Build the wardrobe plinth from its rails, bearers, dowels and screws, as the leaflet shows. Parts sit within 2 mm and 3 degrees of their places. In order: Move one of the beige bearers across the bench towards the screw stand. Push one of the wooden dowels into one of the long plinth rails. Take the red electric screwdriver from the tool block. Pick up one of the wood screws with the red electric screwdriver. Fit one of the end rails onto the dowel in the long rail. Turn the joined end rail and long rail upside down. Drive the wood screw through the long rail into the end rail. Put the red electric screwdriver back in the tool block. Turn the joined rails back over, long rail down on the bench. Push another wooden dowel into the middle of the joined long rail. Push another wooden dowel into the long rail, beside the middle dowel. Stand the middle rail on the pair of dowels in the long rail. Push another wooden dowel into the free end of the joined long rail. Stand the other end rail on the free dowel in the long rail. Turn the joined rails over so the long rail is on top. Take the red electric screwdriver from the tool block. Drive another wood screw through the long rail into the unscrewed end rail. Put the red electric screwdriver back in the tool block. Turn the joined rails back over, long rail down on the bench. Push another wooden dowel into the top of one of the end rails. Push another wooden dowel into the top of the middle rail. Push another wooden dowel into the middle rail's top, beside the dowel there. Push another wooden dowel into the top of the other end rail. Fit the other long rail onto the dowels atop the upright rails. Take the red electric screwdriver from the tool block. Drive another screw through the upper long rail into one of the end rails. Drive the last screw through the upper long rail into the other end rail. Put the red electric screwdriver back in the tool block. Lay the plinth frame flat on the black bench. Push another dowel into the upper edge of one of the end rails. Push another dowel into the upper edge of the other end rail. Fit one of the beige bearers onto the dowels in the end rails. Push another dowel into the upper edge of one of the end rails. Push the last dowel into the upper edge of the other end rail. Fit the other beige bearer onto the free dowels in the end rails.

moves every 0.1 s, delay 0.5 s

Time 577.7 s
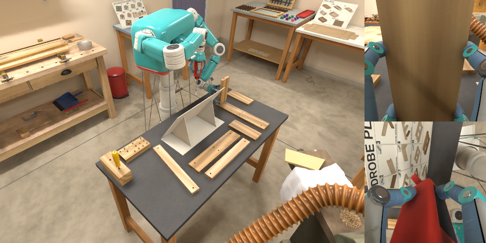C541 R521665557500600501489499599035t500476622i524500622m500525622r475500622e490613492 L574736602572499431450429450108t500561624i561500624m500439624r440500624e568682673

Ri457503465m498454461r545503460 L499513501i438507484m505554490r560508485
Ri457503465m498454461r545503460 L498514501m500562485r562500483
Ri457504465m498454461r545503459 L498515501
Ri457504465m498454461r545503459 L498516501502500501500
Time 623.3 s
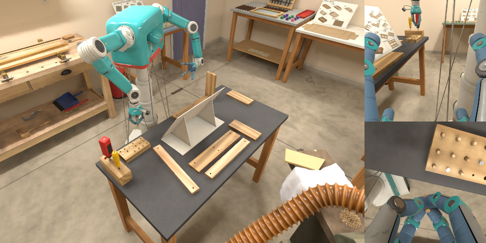C541 R434723509500600500403500474002t500496621i507500622m500512623r493500622e399608497 L510728674450498413439430537126t500573623i573500623m500428623r427500623e519660730

hold
hold
R499498500 L499498501
hold
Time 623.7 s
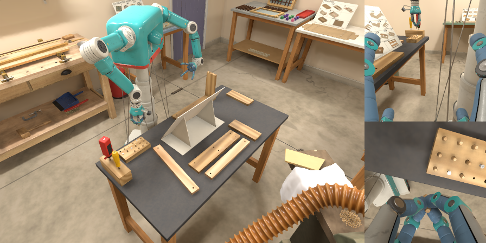C541 R435724509500600500403500474002t500496621i507500622m500512623r493500622e401608496 L509728674450498413439430537126t500573623i573500623m500428623r427500623e517660731

R507498502500499500500 L500499500t500491500i490500500m500509500r508500500
R519497506501496500500 Lt500487500i487500500m500512500r512500500
R534495512501493500500t500511492i483500489m501479487 Lt500488500i488500500m500511500r511500500
R547495517501490500500 L499499500t500492500i488500500m500511499r510500499
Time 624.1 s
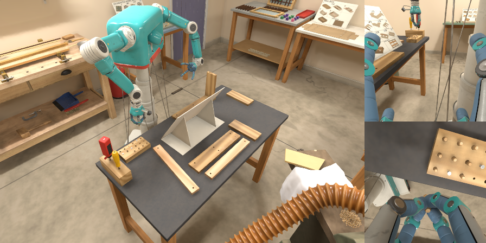C541 R435724509500600500403500474002t500496621i507500623m500512623r493500623e401608496 L510728674450498413439430537126t500573623i573500623m500428623r427500623e517660731

R555497522502489500500 Lt500494500i488500500m500511500r511500500
R557501527502488500500 Lt500495500i488500500m500511500r511500500
R555503531501488499500 Lt500495500i488500500m500512500r512500500
R553504534500489499500e549528503 Lt500494500i488500500m500512500r512500500
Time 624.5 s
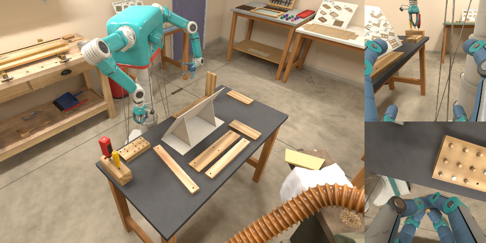C541 R443723512500600501405500469002t500496621i507500623m500512623r493500623e404611495 L510728674450498413439430537108t500560623i561500623m500439623r439500624e517660731

R551505538500489499500i484500490m501479487e553526508 Lt500492500i488500500m500512500r512500500
R550505541500489499500 Lt500491500i488500500m500512500r512500500
R546505543500489499500 Lt500491500i488500500m500512500r512500500
R544504545500489499500 Lt500489500i488500500m500512500r512500500
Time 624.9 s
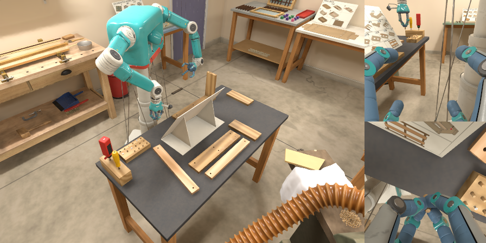C541 R467723522499600504412501452002t500496621i507500623m500512623r493500623e420623493 L510728674450498413439430537088t500553623i547500623m500452623r451500623e517660731

R541504549500489499500 Lt500488500i488500500m500512500r513500500
R538504551499489499500 Lt500488500i488500500m500513500r513500500
R535505553499490499500 Lt500488500i488500500m500513500r513500500
R531506555499490499500e544515541 Lt500488500i494500500m500506500r506500500
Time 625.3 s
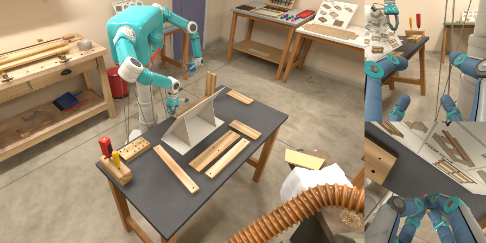C541 R489726539500600504421502439002t500496621i507500623m500512623r493500623e443634498 L510728674450498413439430537063t500543623i533500623m500466623r466500623e517660731

R527507556499489499500 Lt500488499i495500499m500506499r506500499
R524510557498489499500 Lt500494498i494500497m500507497r507500497
R520516555498490499500t500512492m501479487r515501491 Lt500487493i477500487m500523487r524500487
R515521549499491499500i484501491m501479487 Lt500497500i499500500m500501500r501500500
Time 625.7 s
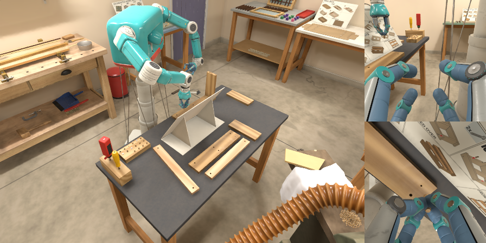C541 R507729561500600503432502427002t500496621i507500623m500512623r493500623e464644511 L510728674450498413439430537034t500528623i519500624m500480624r480500624e517660731

R509523536499493500500
R504524519 Lt500502504i507500504
R501518506500499499500 Lt500495497i491500495m500510495r509500495
R500508501i484501490m501479487r515501491 Lt500484490i475500483m500525483r525500483
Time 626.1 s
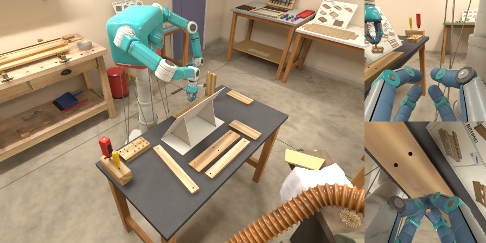C541 R518734585500600501445500417002t500496621i507500623m500512623r493500623e480650532 L510728674450498413439430537010t500515621i508500620m500492620r492500620e517660731

Ri481500487m501479487r515501491 Lt500501501i503500502m500496502r497500502
R499499500m501479487r515501491 Lr492500504
hold
R499500500499500501500 Lm500497501
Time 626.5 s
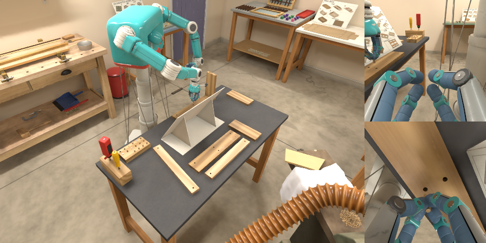C541 R521744595500600500450499413002t500496621i508500623m500512623r493500623e483658544 L510728674450498413439430537010t500513622i510500622m500490621r490500621e517660731

R500502502497500502500
R500503503495500502500 Li501500500
R499504502496500502500
R498505500497500502500
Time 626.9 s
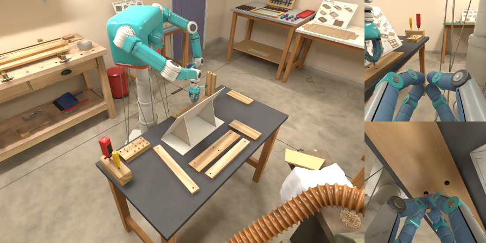C541 R521745595500600500450500413002t500496621i507500623m500512623r493500623e483658545 L510728674450498413439430537012t500513623i512500623m500487623r488500622e517660731

R497507499
R498507500i481500487m501479486r514501491
R499506501m501479486r514501491
R500505501t500509494m501479486r514501491
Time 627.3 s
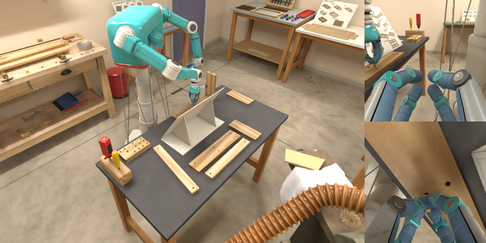C541 R522747596497600495450494413002t500496621i507500623m500512623r493500623e484659549 L510728674450498413439430537014t500514623i513500623m500487623r487500623e517660731

Rm501479487r514501492
Rm501479487r513501492
Rm501479487r513501493
Rm501479487r513501493
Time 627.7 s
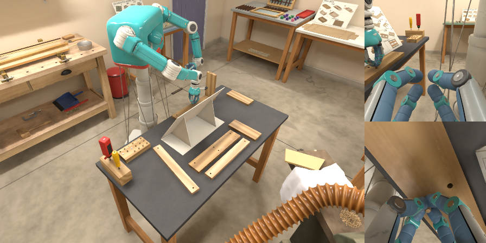C541 R521749596496600493450492414002t500496621i507500623m500512623r493500623e484661551 L510728674450498413439430537014t500514623i514500623m500486623r487500623e517660731

Rt500517488i471500476m501468476r525501482
R500502500t500526477i461500457m501459458r537501464
R500504500t500527475i460500454m501458454r538501461
R500507500m501458454r537501461
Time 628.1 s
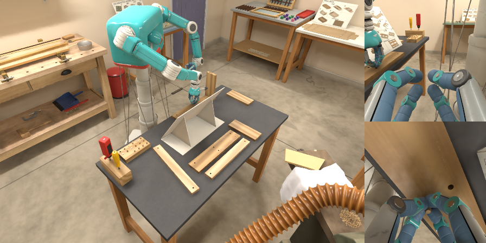C541 R521750596496600493450492414002t500496621i507500623m500512622r493500622e484661551 L510728674450498413439430537014t500514623i514500623m500486623r487500623e517660731

R500509500i461500454m501458454r537501461
R500510500m501458454r537501461
R500510500r539500454
Rm500458457
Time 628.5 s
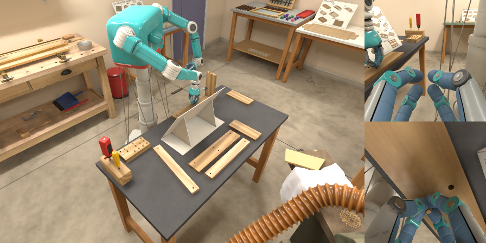C541 R521750596496600493450492414001t500497620i506500622m500512622r494500622e484661551 L510728674450498413439430537014t500514623i514500623m500486623r487500623e517660731

R499506500r539500455
R499504500
R500501500
R500499500
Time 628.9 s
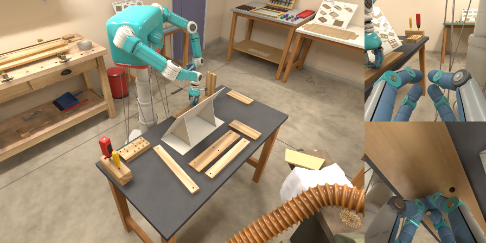C541 R521752596496600493450492414001t500498620i506500622m500512622r494500622e483662552 L509728674450498413439430537014t500514623i514500623m500486623r487500623e517660731

R500498500
hold
Rm500458456
hold
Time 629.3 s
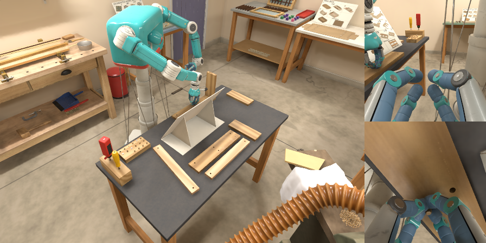C541 R521752596496600493450492414001t500497620i506500622m500512622r494500622e483662552 L510728674450498413439430537014t500514623i514500623m500486623r487500623e517660731

hold
hold
Rt500520483i467500468m500464470r533500468
R500498500t500508495i486500491m500485492r514500491
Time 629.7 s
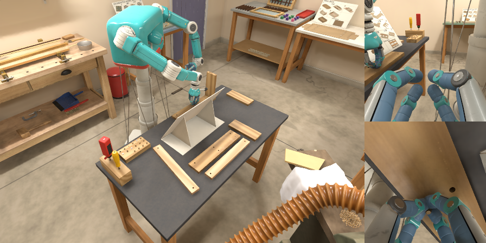C541 R521751596496600493450492414001t500497620i506500622m500512622r494500622e483662552 L510728674450498413439430537014t500514623i514500623m500486623r487500623e517660731

R500497500t500499500i501500500m500501500r499500500
R499495500t500498500i502500500m500502500r499500500
R497487498t500497499i502500499m500502499r498500499
R494479494500499500500t500497500i502500499m500503499r497500499
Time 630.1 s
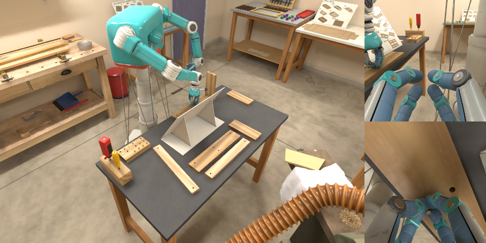C541 R521751596496600493450492414001t500497620i506500622m500512622r494500622e483662552 L510728674450498413439430537014t500514623i514500623m500486623r487500623e517660731

R482478480501497500500t500492502i507500500m500504500r492500500
R469482466501495500500t500492503m500502501
R461488457501494500500t500493502m500500501r495500501
R457492454501494500500
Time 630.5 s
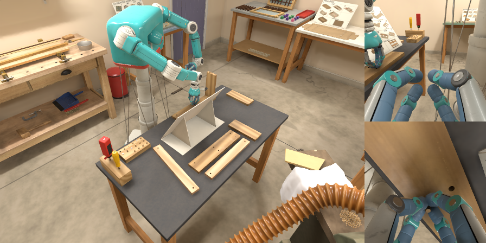C541 R521749596496600493450492413006t500494620i509500623m500514623r491500623e484660550 L510728674450498413439430537014t500514623i514500623m500486623r487500623e517660731

R457494454501493500500t500498501
R457494454501493501500
R457494453501493501500t500499500
R457494453501493500500t500499500
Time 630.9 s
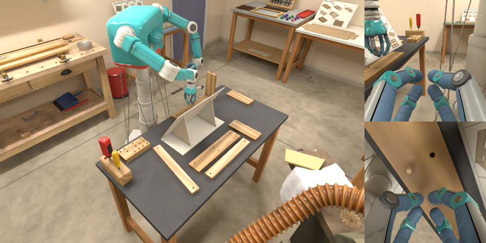C541 R512742585497600494455493411017t500487622i515500623m500517623r485500622e481655538 L510728674450498413439430537014t500514623i514500623m500486623r487500623e517660731

R457494453501493500500e459477466
R456494453501494500500e458475471
R457494453501494500500
R458494453501493500500
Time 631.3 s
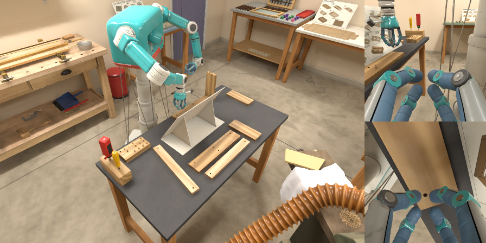C541 R491739562498600495466495406019t500484623i516500623m500516623r484500623e463646512 L510728674450498413439430537014t500514623i514500623m500486623r487500623e517660731

R457494452500493500500
R457493453500493500500
R457493453501493500500
R458493453501493500500
